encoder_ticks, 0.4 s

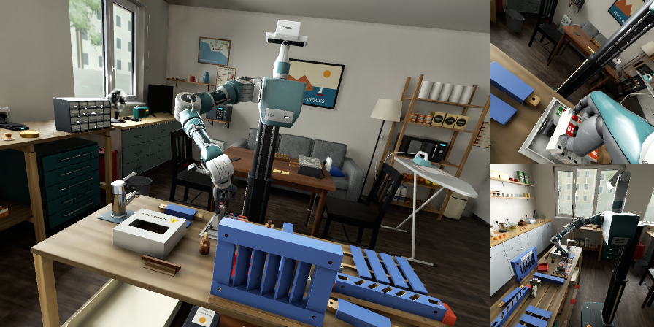R joints 69 40 -101 77 108 -88 -136, 440 -195 103, 0 1 -100, -98 20 0, 25, tips 15 19 124, 15 73 125, 6 45 63, -10 43 56, -22 42 51. Torso joints 898. Base. Camera 1271 -149 546, -96 3 -29, -1 99 14
2836,2506,900,2919,3272,1051,504,25,15,19,124,15,73,125,6,45,63,-10,43,56,-22,42,51,898,0,0,2048

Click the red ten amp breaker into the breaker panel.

2816,2474,896,2887,3256,1064,512,10,16,37,121,17,56,122,6,45,63,-10,43,56,-21,41,51,898,0,0,2048
